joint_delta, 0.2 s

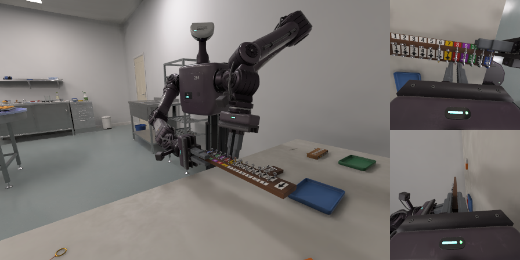R joints 43 -11 -71 60 -11 11 128, 467 382 83, 17 98 0, -5 1 -100, 12. L joints 0 124 -16 116 -50 20 -66, 416 448 104, 20 -2 -98, -13 -99 -1, 9. Torso joints 680. Camera 849 722 295, -69 -69 -23, -70 71 -2

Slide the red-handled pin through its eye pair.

R500500500499500505500488 L502500498502500499500501
